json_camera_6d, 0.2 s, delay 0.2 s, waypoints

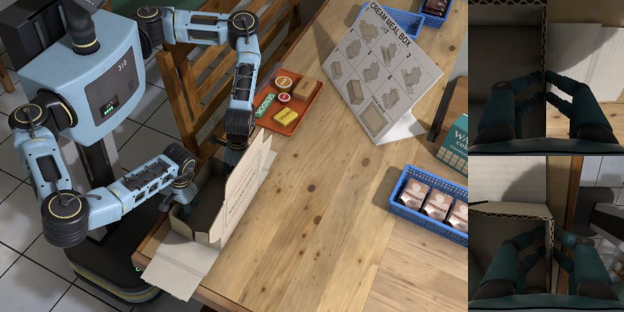R -148 148 1325, -6 63 78, -88 -39 25, 0, tips 19 -6 130, 19 9 130, -19 9 130, -19 -6 131. L 9 54 1401, -1 65 76, 46 -67 58, 0, tips 19 3 128, 19 -11 127, -19 -8 127, -19 6 125. Base. Camera 1139, 1 -65 -76
{"right": {"position": [-0.148, 0.148, 1.325], "rotation": [-0.462, 0.674, -0.577, -0.885, -0.393, 0.250], "gripper": 0.000, "thumb": [0.019, -0.006, 0.130], "index": [0.019, 0.009, 0.130], "middle": [-0.019, 0.009, 0.130], "ring": [-0.019, -0.006, 0.131]}, "left": {"position": [0.009, 0.054, 1.401], "rotation": [-0.886, -0.355, 0.297, 0.463, -0.672, 0.578], "gripper": 0.000, "thumb": [0.019, 0.003, 0.128], "index": [0.019, -0.011, 0.127], "middle": [-0.019, -0.008, 0.127], "ring": [-0.019, 0.006, 0.125]}, "base": [0.000, 0.000, 0.000]}

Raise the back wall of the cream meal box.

{"right": {"position": [-0.147, 0.109, 1.279], "rotation": [-0.459, 0.675, -0.578, -0.886, -0.393, 0.245], "gripper": 0.050, "thumb": [0.019, -0.039, 0.130], "index": [0.019, 0.039, 0.130], "middle": [-0.019, 0.039, 0.130], "ring": [-0.019, -0.039, 0.130]}, "left": {"position": [0.011, 0.055, 1.403], "rotation": [-0.887, -0.357, 0.293, 0.462, -0.673, 0.577], "gripper": 0.000, "thumb": [0.019, -0.010, 0.120], "index": [0.019, 0.001, 0.121], "middle": [-0.019, 0.005, 0.121], "ring": [-0.019, -0.006, 0.119]}, "base": [0.000, 0.000, 0.000]}
